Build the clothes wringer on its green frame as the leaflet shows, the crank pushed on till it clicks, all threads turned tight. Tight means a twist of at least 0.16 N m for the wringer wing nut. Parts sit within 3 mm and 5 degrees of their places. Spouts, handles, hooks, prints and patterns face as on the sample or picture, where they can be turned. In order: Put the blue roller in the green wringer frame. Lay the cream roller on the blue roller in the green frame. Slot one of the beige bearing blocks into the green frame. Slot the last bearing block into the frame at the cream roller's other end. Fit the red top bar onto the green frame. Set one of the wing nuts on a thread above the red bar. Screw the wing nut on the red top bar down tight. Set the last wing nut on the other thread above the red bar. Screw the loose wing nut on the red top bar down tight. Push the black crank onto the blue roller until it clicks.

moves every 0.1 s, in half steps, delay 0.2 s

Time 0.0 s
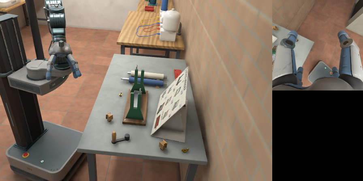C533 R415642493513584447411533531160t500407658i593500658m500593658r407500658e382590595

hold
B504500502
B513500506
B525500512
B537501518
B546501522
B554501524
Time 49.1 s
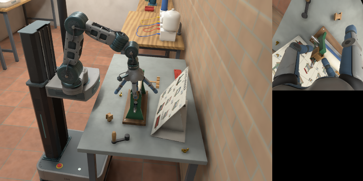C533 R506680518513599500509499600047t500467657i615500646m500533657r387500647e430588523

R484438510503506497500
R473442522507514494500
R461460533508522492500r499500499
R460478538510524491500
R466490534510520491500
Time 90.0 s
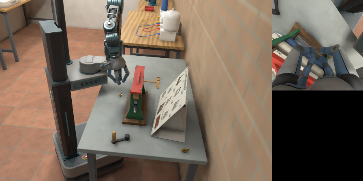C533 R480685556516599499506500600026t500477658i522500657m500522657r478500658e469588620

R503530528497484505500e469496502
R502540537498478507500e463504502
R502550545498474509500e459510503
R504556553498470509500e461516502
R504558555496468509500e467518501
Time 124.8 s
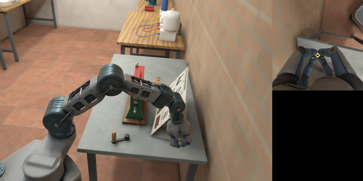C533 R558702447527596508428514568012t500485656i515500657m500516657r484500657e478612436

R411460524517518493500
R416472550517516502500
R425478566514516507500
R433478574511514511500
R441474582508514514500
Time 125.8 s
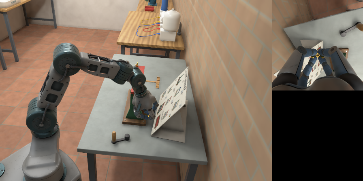C533 R520681475529594518455497589012t500485656i515500657m500516657r484500657e438594440

R486450593495516518500
R491450589493514519500
R494452585493514519500
R495458580492514517500
R494470564493510514500t500512494i479501488r522501487
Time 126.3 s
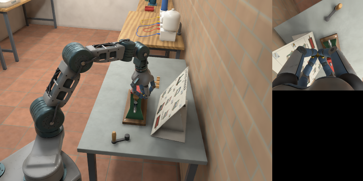C533 R515668500514599509470496595012t500485656i515500657m500516657r484500657e445598452

R497482542496506509500
R500488525497504505500
R499490521497504505500
R500490525497504505500
R500490525497504505500i479501488m499478487r522501487e546492496
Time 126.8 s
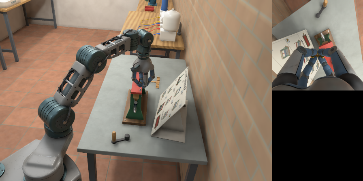C533 R514661513505600503478498598012t500485657i515500657m500516657r484500657e456605464

R499494525497504505500i479501488m499478487r522501487e560494476
R495498528498504507500i479501488m499477487r522501487e560512484
R499500525497504505500i479501488m499477487r522501487e544526503
R501510520i479501488m499478487r522501487e523524515
R502518508i479501488m499478487r522501487e495514518
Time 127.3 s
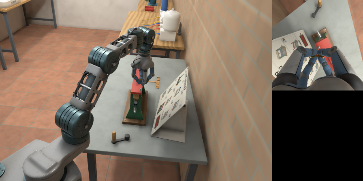C533 R513661519500600500483500598012t500485657i515500657m500516657r484500657e468604461

Ri479501488m499478487r522501487e483504515
Ri479501488m499477487r522501487e503506503
Ri479501488m499477487r522501487e512504497
Ri479501488m499477487r522501487e513506494
Ri479501488m499478487r522501487e513506494
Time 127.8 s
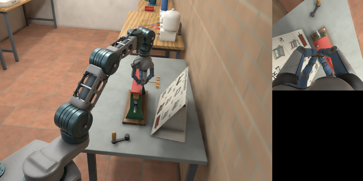C533 R513663520500600500483500599012t500485657i515500657m500516657r484500657e469607464

Ri479502488m499477486r522501487e513506494
Ri479502488m499477486r522502487e513506494
Ri479502488m499477486r522502487e514508496
Ri479502488m499478487r522502487e505498495
Ri479502488m499478487r522502487
R499502498i479502488m499477486r522502487
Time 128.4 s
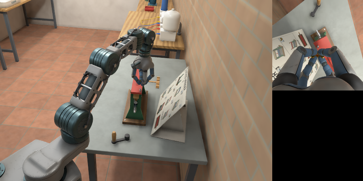C533 R513663520500600500483500599012t500485657i515500657m500516657r484500657e469607464

R498504499i479502488m499477486r522502487
R495506497i479502488m499477486r522502487e503492487
R497508495i479502488m499477486r522502487
R498508494i479502488m499477486r522502487
R495506497i479502488m499477486r522502487
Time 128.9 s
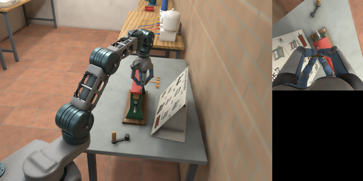C533 R512665519500600500483500599012t500485657i515500657m500516657r484500657e470605462

R495506497t500512494i479502488m499477486r522502487
R498508494i479502488m499477486r522502487
R498510494i479502488m499477486r522502487
R497508495i479502488m499478487r522502487
R497506495i480502488m499478487r522502487
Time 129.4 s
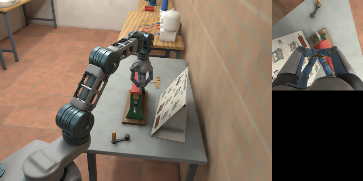C533 R511667518500600500483500599012t500485657i515500657m500516657r484500657e469604460

R498508499i480502488m499478487r522502487
R500510500i479502488m499477486r522502486
R500510500i479502488m498477486r522502486
R500510500i479502488m498477486r522502487
R500510500i479502488m498477486r522502487
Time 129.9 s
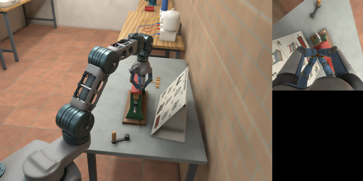C533 R511669518500600500483500599012t500485657i515500657m500516657r484500657e469603459

R500508500i479502488m498477486r522502487
R500500500i479502488m498478487r522502487
Ri479502488m498478487r522502487
Ri479502488m498478487r522502487
Ri479502488m498478487r522502487
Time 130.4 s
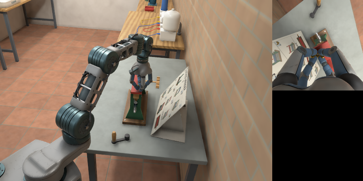C533 R511670518500600500483500599012t500485657i515500657m500516657r484500657e469603459

Ri479502488m498478487r522502487
Ri479502488m498478487r522502487
Rt500509495i483502490m499482489r518501490
Rt500504499i493501497m499493497r507501497
Rt500499500i501500500m500501500r499500500
Rt500497500i503500500m500503500r497500500
Rt500495500i505500500m500504500r496500500
Rt500484500i516500500m500516500r484500500
Rt500481500i520500500m500519500r481500500
Ri515500500m500515500r486500500
Rm500507500r493500500
hold
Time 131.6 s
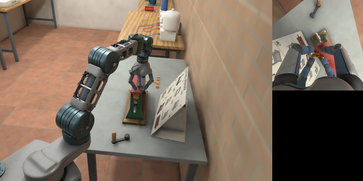C533 R511671518500600500483500599042t500469657i530500657m500530657r470500657e469603459

R500500500502500499500
R501498502506500500500
R501496502511500501500
R501494504513500503500
R499494504513500503500
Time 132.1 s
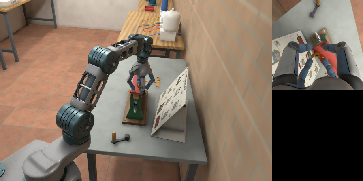C533 R511670518500600502483498598056t500462657i537500657m500537657r463500657e469602458

R501494502513500503500
R501494502513500503500
R499494502513500503500
R497494505513500503500
R489492505513500503500
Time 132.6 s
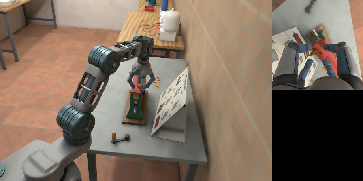C533 R511669519498599513483486598056t500462657i537500657m500537657r463500657e470600453

R479492506514500505500
R473492516513500503500
R474492526513500503500
R483496521
R496498507
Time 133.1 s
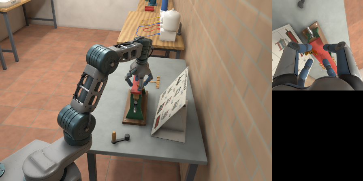C533 R508667521496597524484475595056t500462657i537500657m500537657r463500657e469596448

hold
hold
hold
hold
hold
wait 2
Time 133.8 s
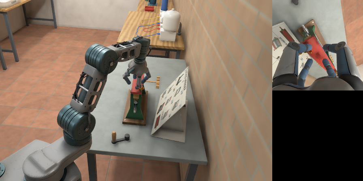C533 R505666525495596529484471594056t500462657i537500657m500537657r463500657e468596448

R501502510
R501502520
R505500526
R511498524502500499500
R518500520t500502500
R525502514t500503500
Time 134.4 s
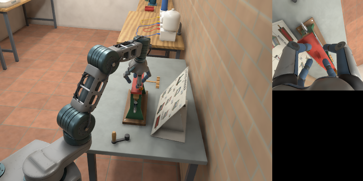C533 R505666529495596529484471594058t500460658i537500657m500537657r463500657e470598451

R529500507t500503500
R531500500t500503500
R530502490
R528502482
R523502477
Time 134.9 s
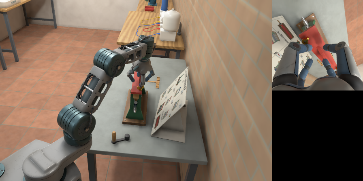C533 R511666531495596529484471594053t500465657i537500657m500537657r463500657e475603454

R517504473t500496501
R507504471t500494501
R497502472t500494501
R487500475t500495500
R482498478
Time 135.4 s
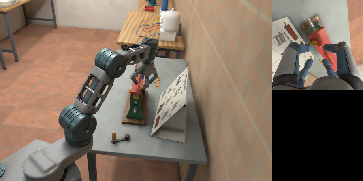C533 R515667525495595529484470594054t500464657i537500657m500537657r463500657e476602451

R477498485
R473500493
R471500501
R473500507
R477500514t500501500
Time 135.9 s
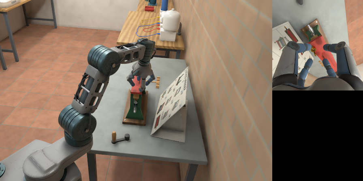C533 R509667521495595530484470594058t500460657i537500657m500537657r463500657e471596446

R482500519
R488500526t500503500
R495500528
R503500526t500504500
R509500525t500505500
